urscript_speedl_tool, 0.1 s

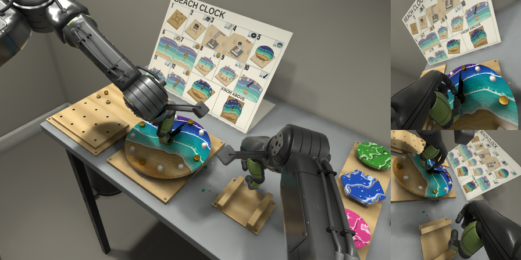R 141 494 392, -1 100 0, -11 0 99, 7, tips 18 31 106, 18 63 108, 6 44 74, -10 40 66, -22 39 60. L -44 515 528, -1 100 0, -14 0 -99, 3, tips 18 -33 106, 19 -58 108, 7 -45 63, -10 -43 56, -22 -41 51. Base. Camera 571, 4 68 73, 100 -6 0

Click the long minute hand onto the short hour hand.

speedl(in_tool([0.000, 0.000, 0.000, 0.00, 0.00, 0.00]), a=5) # right
rq_move(236) # right
set_thumb([0.000, 0.000, 0.000]) # right
set_index([0.000, 0.000, 0.000]) # right
set_middle([0.000, 0.000, 0.000]) # right
set_ring([0.000, 0.000, 0.000]) # right
set_little([0.000, 0.000, 0.000]) # right
speedl(in_tool([0.000, 0.000, 0.000, 0.00, 0.00, 0.00]), a=5) # left
rq_move(245) # left
set_thumb([0.001, 0.021, 0.003]) # left
set_index([0.001, -0.027, 0.003]) # left
set_middle([0.000, 0.000, 0.000]) # left
set_ring([0.000, 0.000, 0.000]) # left
set_little([0.000, 0.000, 0.000]) # left
set_base([0.000, 0.000, 0.00])
